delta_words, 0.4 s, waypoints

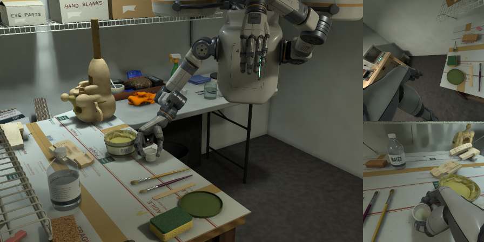R -105 585 1130, 6 81 -58, -99 -1 -12, 32, tips 15 22 125, 24 69 125, 6 69 126, -9 41 60, -21 41 54. L 181 239 1004, 0 100 0, 20 0 98, 96, tips 15 12 123, 21 -106 124, 4 -106 125, -13 -107 122, -28 -104 102. Camera 615, 0 38 93, 100 0 0

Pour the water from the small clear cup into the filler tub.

R left 7 up 56 away 6 tipaway 0 close 15t500507499i500497499m500498499r499501499l500500500 L right 0
